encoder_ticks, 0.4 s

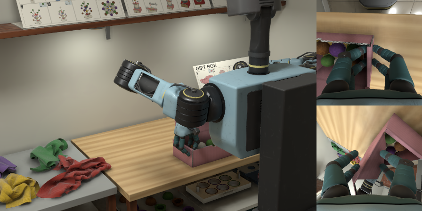R joints 86 61 -96 95 -56 54 -11, 521 -172 159, 12 66 -74, -83 -34 -44, 46, tips 19 -31 131, 19 31 131, -19 34 131, -19 -32 131. L joints 103 17 -124 101 -79 51 167, 424 13 61, 0 -14 -99, -2 99 -14, 3, tips 19 12 130, 19 -7 131, -19 -8 130, -19 11 130. Torso joints 738. Base. Camera -972 952 827, 82 -47 -32, -51 -86 -3
3029,2741,955,3124,1409,2665,1920,46,19,-31,131,19,31,131,-19,34,131,-19,-32,131,3224,2242,640,3192,1145,2628,3948,3,19,12,130,19,-7,131,-19,-8,130,-19,11,130,738,0,0,2048

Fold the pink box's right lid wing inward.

3024,2771,983,3049,1450,2744,1837,46,19,-31,131,19,31,131,-19,32,132,-19,-32,131,3225,2251,639,3196,1145,2629,3937,13,19,18,130,19,-13,131,-19,-13,131,-19,17,130,738,0,0,2048
